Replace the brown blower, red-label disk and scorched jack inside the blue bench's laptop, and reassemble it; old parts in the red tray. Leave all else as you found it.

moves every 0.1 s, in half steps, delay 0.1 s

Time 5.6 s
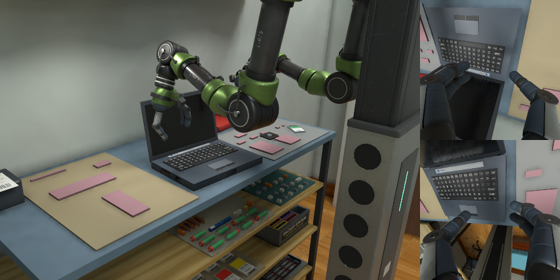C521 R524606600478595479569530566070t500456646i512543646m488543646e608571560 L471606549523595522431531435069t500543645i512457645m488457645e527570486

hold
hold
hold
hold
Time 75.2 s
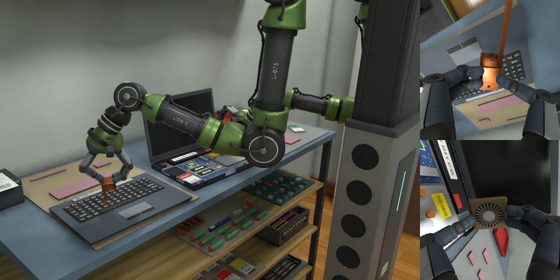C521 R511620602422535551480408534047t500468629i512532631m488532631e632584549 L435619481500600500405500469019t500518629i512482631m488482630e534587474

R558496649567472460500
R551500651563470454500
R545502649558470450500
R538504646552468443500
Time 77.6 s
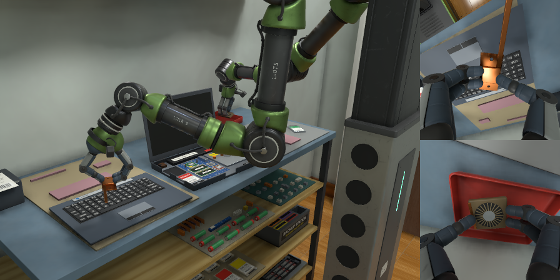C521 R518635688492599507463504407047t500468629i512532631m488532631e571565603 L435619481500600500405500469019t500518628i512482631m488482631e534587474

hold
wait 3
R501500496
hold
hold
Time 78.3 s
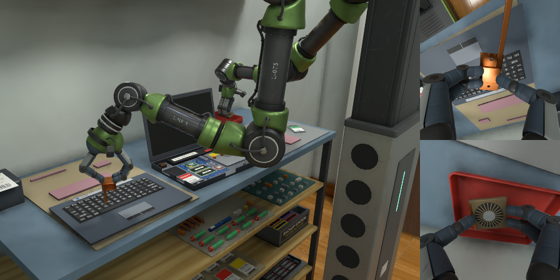C521 R518636688492599507463504407047t500468629i512532631m488532631e571565603 L435619481500600500405500469019t500518628i512482631m488482631e534587474

hold
R501512498
R501526496
R501536496500502500500
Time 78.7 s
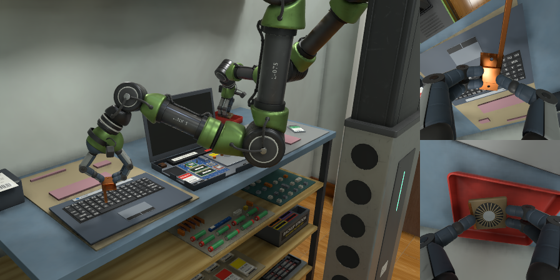C521 R518637688492599507463504407047t500468629i512532631m488532631e571565603 L435619481500600500405500469019t500518628i512482631m488482631e534587474

R501534496
R501526498
R501518498
R501510498
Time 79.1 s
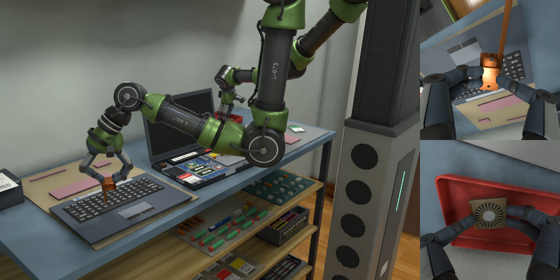C521 R518643688492599507462504408047t500468629i512532631m488532631e570563604 L435619481500600500405500469019t500518628i512482631m488482631e534587474

R503506497
hold
R503500499
hold
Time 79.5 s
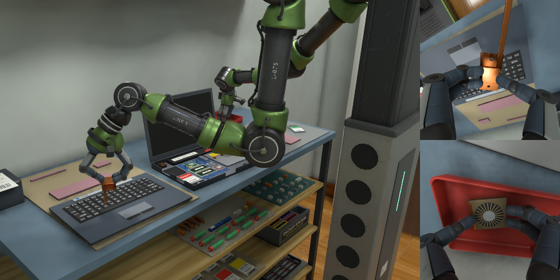C521 R518644687492599507462504408047t500468629i512532631m488532631e569563604 L435619481500600500405500469019t500518628i512482631m488482631e534587474

hold
hold
Rt500504499i500496499m500496498 Lt500494497i500507496m500506497
Rt500501500i500499500m500499500
Rt500498500i500502502m500502502
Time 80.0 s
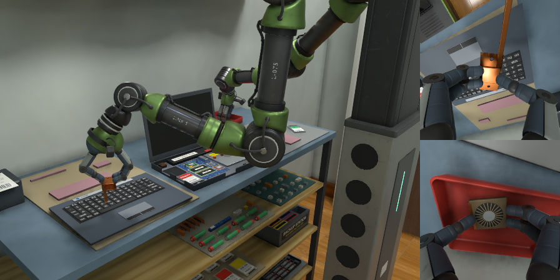C521 R518644688493599507462503408047t500468629i512532631m488532631e569562605 L435620481500600500405500469019t500518628i512482631m488482631e534587474

Rt500497503i500503505m500503505
Rt500495505i500503504m500503504
Rm500502503
Ri500501501m500501501
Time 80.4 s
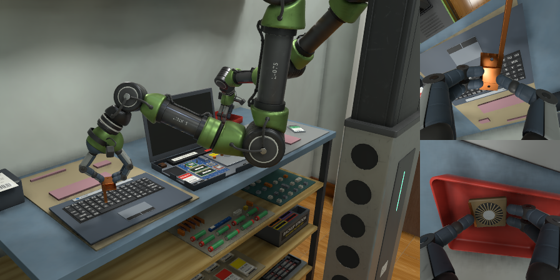C521 R518644688493599507462504408053t500465632i512535635m488535635e569562605 L435619481500600500405500469019t500518629i512483631m488483631e534587474

hold
R501496498
R501494498
R501490498
R503486497
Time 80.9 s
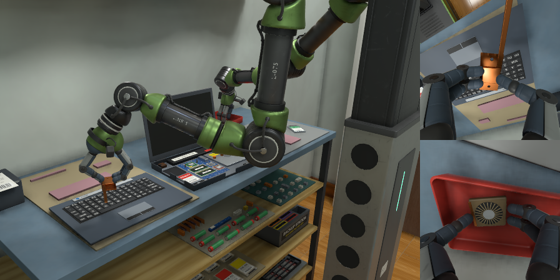C521 R518644688492599507462504408056t500463634i512536636m488536636e569563604 L435619481500600500405500469019t500518629i512483631m488483631e534587474

R503480497
R503474497
R503466499
R503456499
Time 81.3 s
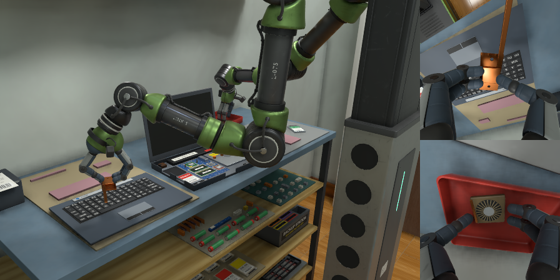C521 R518641687493599507462504408056t500463634i512536636m488536636e570564603 L435619481500600500405500469019t500518629i512483631m488483631e534587474

R513454490498504499500t500502500i500499500m500499500
R531460469496514499500t500506498i500496499m500496499
R559468443495524496500t500502500i500498500m500498500
R583474419495530496500t500505498i500496499m500496499
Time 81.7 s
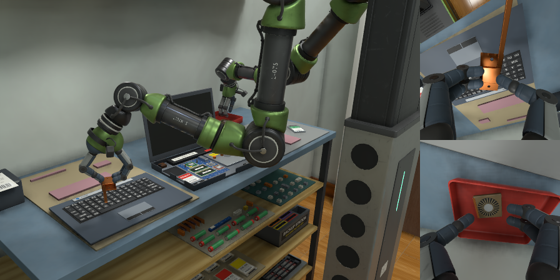C521 R520634686493600506460503409053t500465634i512535636m488535636e572567601 L435620481500600500405500469019t500518629i512483631m488483631e534587474

R602480403493530495500t500498499i500501498m500501498
R611486391493530495500
R615494388493528495500i500502499m500502499
R616504389493528495500
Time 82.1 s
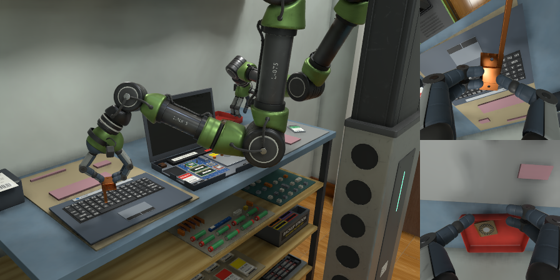C521 R537630669496600504443501418051t500465633i512534634m488534634e583577588 L435619481500600500405500469019t500518629i512483631m488483631e534587474

R615514393493526495500
R610522399493524495500
R596524413495520496500
R576524431497516497500
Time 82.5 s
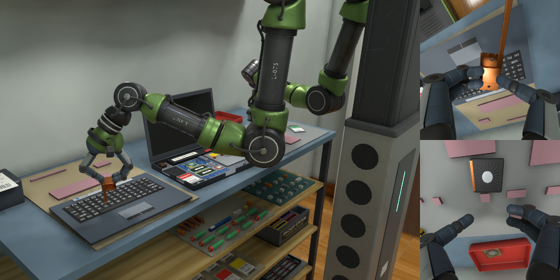C521 R555633651499600501432500427053t500465633i512534634m488534634e597585572 L435619481500600500405500469019t500518629i512483631m488483631e534587474

R550518455497512497500
R527510476
hold
hold
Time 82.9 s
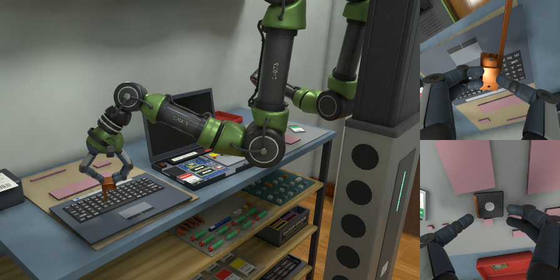C521 R563635643500600500427500432053t500465633i512534634m488534634e604586564 L435619481500600500405500469019t500518629i512483631m488483631e534587474

hold
hold
R503512499
R503526499
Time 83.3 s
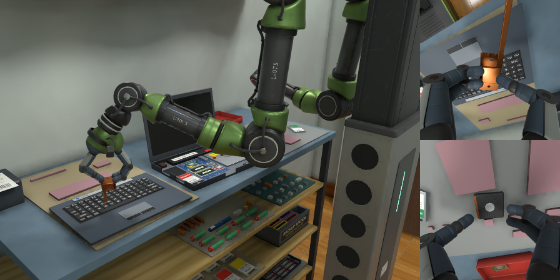C521 R563636643500600500427500432053t500465633i512534634m488534634e604586564 L435619481500600500405500469019t500518629i512483631m488483631e534587474

R501534498
R501530498
R500524500501500503500
R501518498
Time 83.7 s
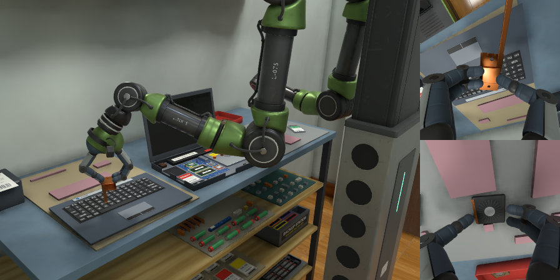C521 R563640643501600500427500432053t500465633i512534634m488534634e604586564 L435619481500600500405500469019t500518629i512483631m488483631e534587474

R503514499
R503512499500500500500
R503510499
Rt500504497i500496497m500496497
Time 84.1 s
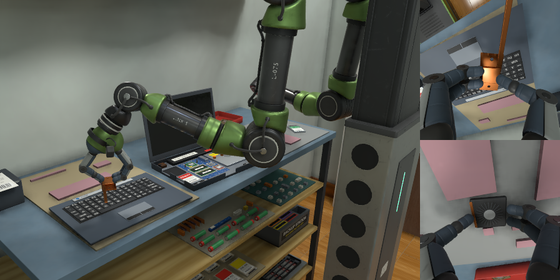C521 R563643643500600500427500432053t500465633i512534634m488534634e604587563 L435619481500600500405500469019t500518629i512483631m488483631e534587474

R500506500t500505497i500495497m500495497
R500506500
Rt500503499i500501500m500501500
R503504499t500501500i500499500m500499500
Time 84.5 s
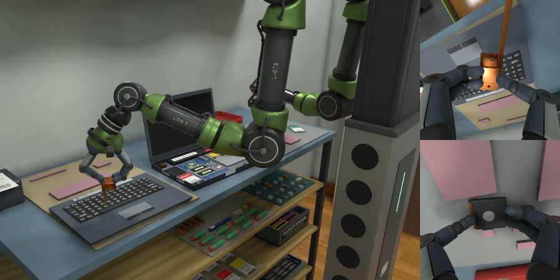C521 R563644643500600500427500432047t500468630i512532632m488532632e604586564 L435619481500600500405500469019t500518629i512483631m488483631e534587474

Rt500504499i500496499m500496499
Rt500508497i500493498m500494498
R503502499m500493498
R503500499t500509496i500492497m500492497
R503498499
R503496499
R503494499
R501492498
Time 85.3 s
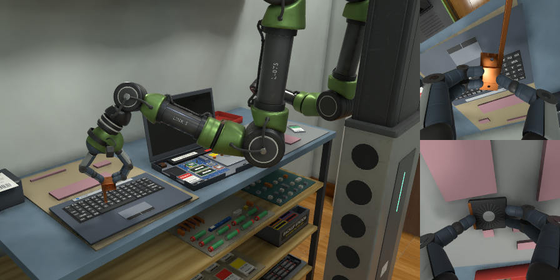C521 R563644643500600500427500432047t500468629i512532631m488532631e604587564 L435620481500600500405500469019t500518629i512483631m488483631e534587474

R501490498
R501488498
R502486501
R502482501
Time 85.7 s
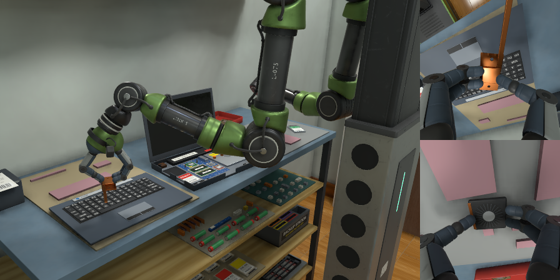C521 R563643643500600500427500432047t500468629i512532631m488532631e604587564 L435619481500600500405500469019t500518629i512483631m488483631e534587474

R502478501
R501474498
R501480498
hold
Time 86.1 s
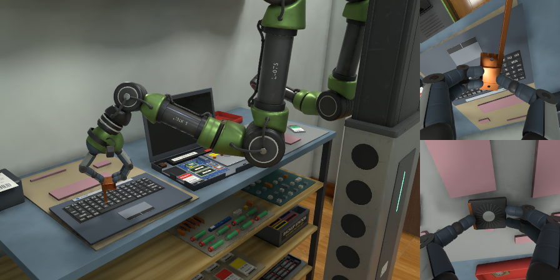C521 R563640643500600500427500432047t500468629i512532631m488532631e604587564 L435619481500600500405500469019t500518629i512483631m488483631e534587474

R503496499
hold
hold
R501496498504506506500
R500492496509512514500
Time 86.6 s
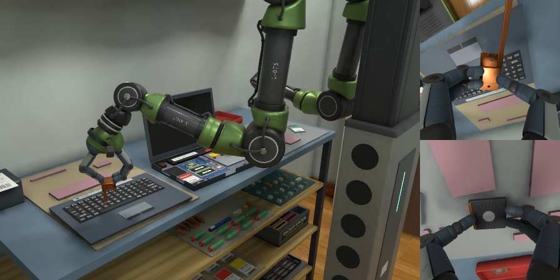C521 R563638643500600500427500432047t500468629i512532631m488532631e604587564 L435619481500600500405500469019t500518629i512483631m488483631e534587474

R496484488515522527500
R490478481519532540500
R483474472522540549500 Li500506497m500505499
R475472465521546556500
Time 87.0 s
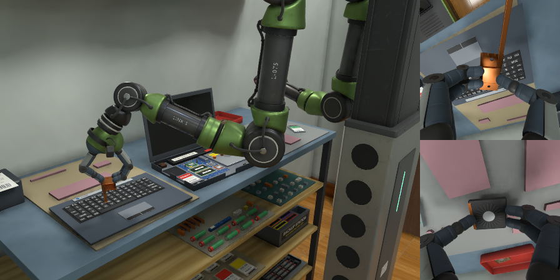C521 R562636642488599508421495440047t500468629i512532631m488532631e608587559 L435619481500600500405500469019t500518629i512483631m488483631e534587474

R465470456520548559500
R457470451515548562500
R446472440508546563500
R437474435503546563500
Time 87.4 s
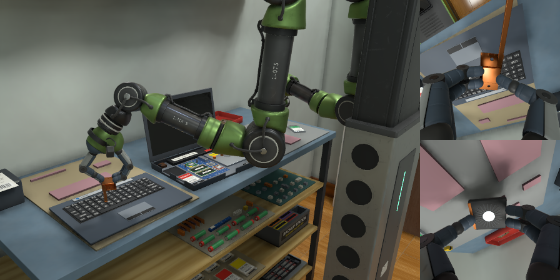C521 R556632636461588526412473461047t500468629i512532631m488532631e617586548 L435619481500600500405500469019t500518629i512483631m488483631e534587474

R430476427497544563500
R423476423490542563500
R417480416483540560500
R411482414477538558500
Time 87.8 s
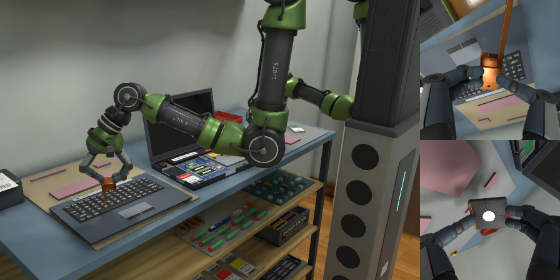C521 R544627625441570540420442483047t500468629i512532631m488532631e626584542 L435619481500600500405500469019t500518629i512483631m488483631e534587474

R406486410473536554500
R403488408467536552500
R402492406462536547500
R400494403457538543500
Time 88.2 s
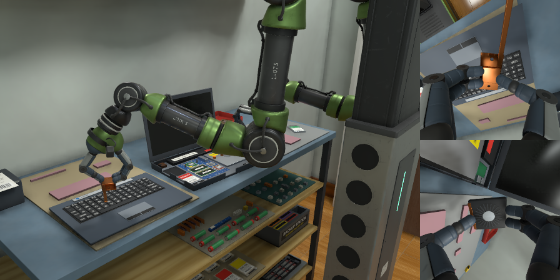C521 R530624612431557545438421505047t500468629i512532631m488532631e631584544 L435619481500600500405500469019t500518629i512483631m488483631e534587474

R399496402451540539500
R399498402446542533500
R400502405444544528500
R402506406442546522500
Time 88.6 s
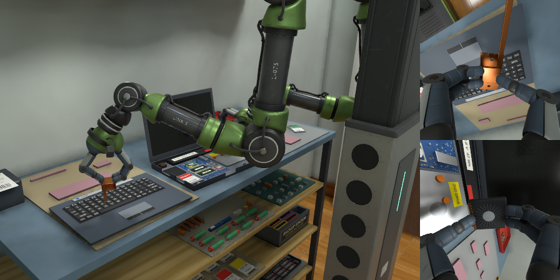C521 R511623595429551549467415541047t500468629i512532631m488532631e627585551 L435619481500600500405500469019t500518629i512483631m488483631e534587474

R406508412440548517500
R411510416439548513500
R418512423440550506500
R425514428439550502500
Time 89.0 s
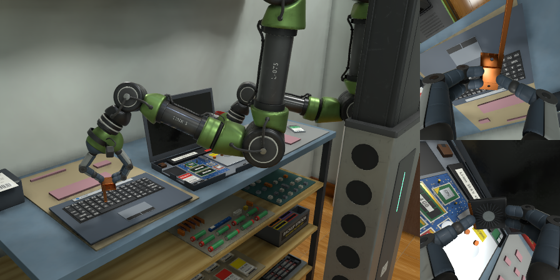C521 R497625582436558550490429570047t500468629i512532631m488532631e614587556 L434620481500600500405500469019t500518629i512483631m488483631e534587474

R431516434439552496500 Lm500505497
R438518439439552491500
R444520446441552486500
R451522451443552482500
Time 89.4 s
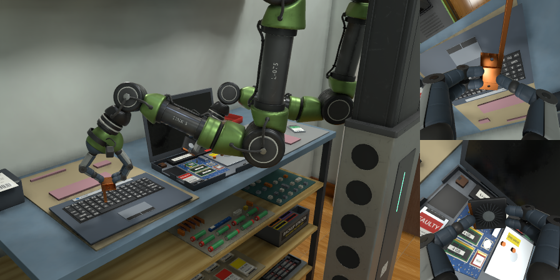C521 R483628568452577543518461590047t500468629i512532631m488532631e599586557 L434620481500600500405500469019t500518629i512483631m488483631e534587474

R457524457446552479500
R463526464447554475500
R469528469449554471500
R473528475451552470500
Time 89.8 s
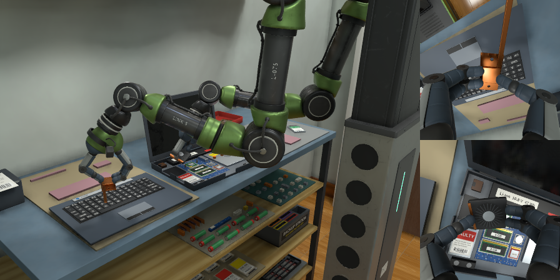C521 R475633560473592527543487589047t500468629i512532631m488532631e584583557 L434620481500600500405500469019t500518629i512483631m488483631e534587474

R482526480458546471500
R486522486465540474500
R493514491476528480500
R498510495484518487500
